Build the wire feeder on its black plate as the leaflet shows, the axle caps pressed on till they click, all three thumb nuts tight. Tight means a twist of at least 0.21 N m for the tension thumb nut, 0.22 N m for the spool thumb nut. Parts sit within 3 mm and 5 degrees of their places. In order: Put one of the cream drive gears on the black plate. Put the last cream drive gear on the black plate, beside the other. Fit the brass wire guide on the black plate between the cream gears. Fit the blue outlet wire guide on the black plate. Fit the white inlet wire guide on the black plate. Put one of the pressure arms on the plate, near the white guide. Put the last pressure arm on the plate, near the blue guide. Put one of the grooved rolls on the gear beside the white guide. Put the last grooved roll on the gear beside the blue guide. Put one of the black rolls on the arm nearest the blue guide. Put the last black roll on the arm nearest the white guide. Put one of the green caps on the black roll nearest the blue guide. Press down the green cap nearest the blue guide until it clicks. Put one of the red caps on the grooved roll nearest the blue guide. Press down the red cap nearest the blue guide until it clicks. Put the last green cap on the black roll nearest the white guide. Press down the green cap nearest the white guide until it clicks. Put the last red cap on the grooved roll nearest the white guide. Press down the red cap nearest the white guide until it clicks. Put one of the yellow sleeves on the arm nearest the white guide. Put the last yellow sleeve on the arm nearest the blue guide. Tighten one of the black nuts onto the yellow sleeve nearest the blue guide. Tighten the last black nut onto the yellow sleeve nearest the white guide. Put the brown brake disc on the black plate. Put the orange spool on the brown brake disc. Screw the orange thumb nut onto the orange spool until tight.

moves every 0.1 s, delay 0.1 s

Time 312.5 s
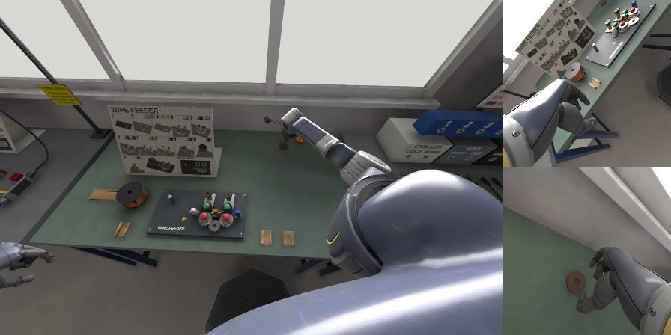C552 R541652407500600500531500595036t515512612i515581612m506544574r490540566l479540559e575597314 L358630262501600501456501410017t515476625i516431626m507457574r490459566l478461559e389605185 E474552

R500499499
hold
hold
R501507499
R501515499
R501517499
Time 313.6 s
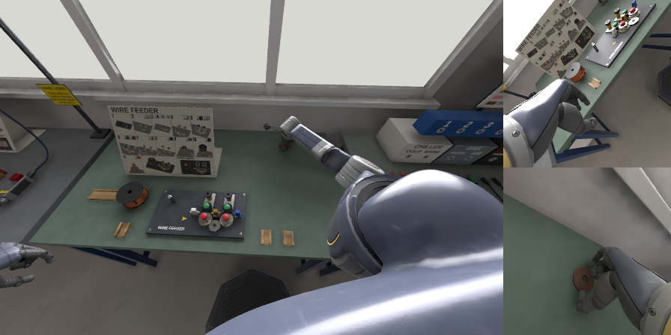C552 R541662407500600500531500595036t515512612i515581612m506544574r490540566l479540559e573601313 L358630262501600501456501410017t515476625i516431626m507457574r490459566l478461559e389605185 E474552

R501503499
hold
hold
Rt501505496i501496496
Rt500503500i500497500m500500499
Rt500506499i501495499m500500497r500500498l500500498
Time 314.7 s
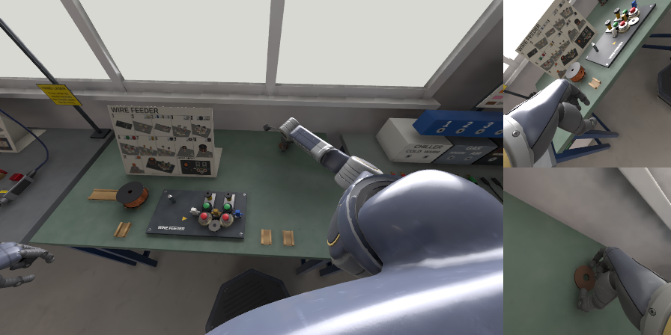C552 R541663407500600500531500595030t515516610i516578611m506544570r490540562l479540556e573602314 L358630262501600501456501410017t515476625i516431626m507457574r490459566l478461559e389605185 E474552

hold
R501486499m500500499r500501499l500501499e505493502
R501470499e509487503
R502456498t500501499m500500499r500501499e511484503
R505450495500499500500t500501499i500498499m500500498r500501499l501500499e513483502
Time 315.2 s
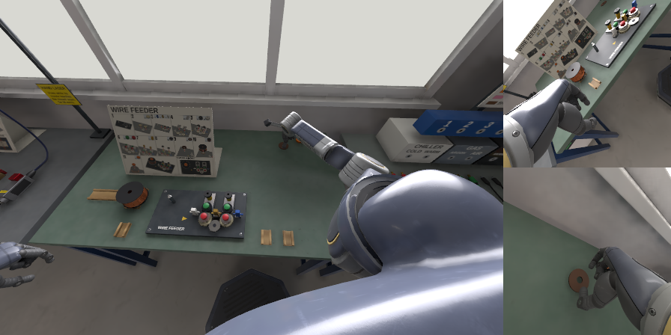C552 R541654407500600500531500595027t515518610i516576610m506544568r490541560l478541554e575599314 L358630262501600501456501410017t515476625i516431626m507457574r490459566l478461559e389605185 E474552

R510461491500498500500t500496500i499503500m500500506r500499506l501498505e515488496
R507484493t500499500i500501499m500500506r500499505l501499504e509495496
Rt500496500i499504500m500500506r500499505l500499505
R500500500t500500499i500500499l500500501
Rt500503499i500497499m500500498r500501498l500500498
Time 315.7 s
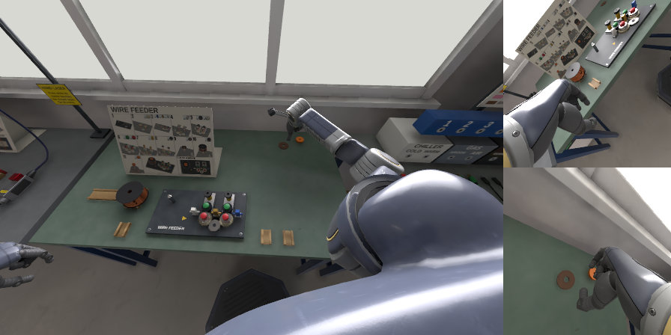C552 R543641405500600500529500596030t515516609i516578610m506543573r490540565l479539559e580594313 L358630262501600501456501410017t515476625i516431626m507457574r490459566l478461559e389605185 E474552

Rt501506499i501494499m500500497r500500497
Ri501495499l501500498
Rt501502501i500499502m500499500
Rt501494509i500509511m499499514
Rt501482515i501523516m498514538r500500501
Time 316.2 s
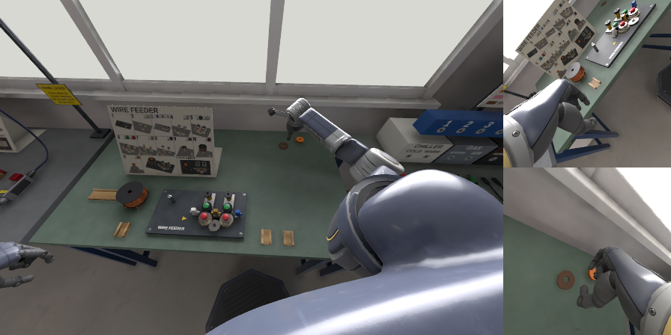C552 R544641405500600500529500596022t516521609i516573610m506543572r491540563l479539557e580594313 L358630262501600501456501410017t515476625i516431626m507457574r490459566l478461559e389605185 E474552

Rt500473513i506527512m499545550r500500502l500500501
Rt497475506i505521504m501557537l500500502
Rt499485501i506509500m502544516r499500502l500500503
Ri503503499m502524502l500500502
Rt500498500i502501500m500511500r500500501
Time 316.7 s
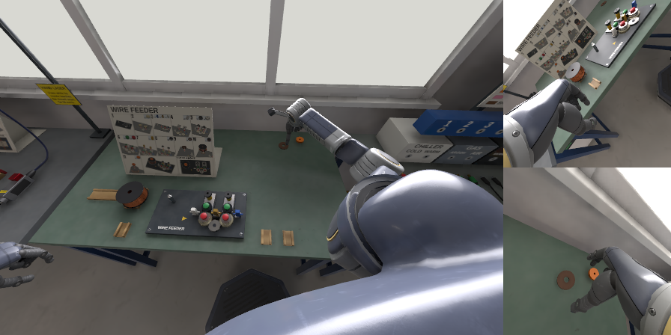C552 R544641405500600500529500596096t515490624i522604625m506598626r490540565l479539559e580594313 L358630262501600501456501410017t515476625i516431626m507457574r490459566l478461559e389605185 E474552

Rt499498500
Rm500503500
hold
R498495496500498500500t500499500
R493488490500495500500
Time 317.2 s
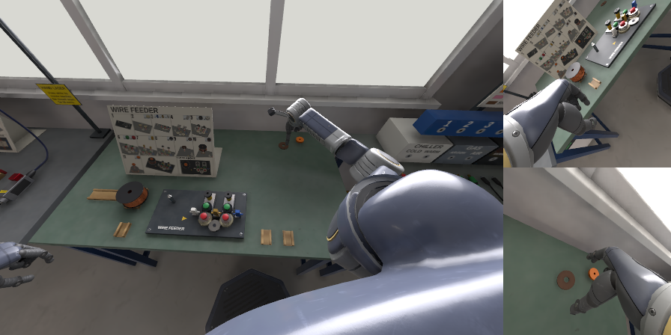C552 R543641405500600500529500596096t515488623i524606624m506606625r490540566l479539559e580594313 L358630262501600501456501410017t515476625i516431626m507457574r490459566l478461559e389605185 E474552

R486487481500491500500t500514502i500492501m500492500
R478493472500486500500t500517502i500488501m500488500
R472499466500483500500t500513501i500487501m500489500e510506488
R471500465500482500500t500509500i500489500m500488500e509505488
R471500465499482500500t500510500i500489500m500488500e507505489
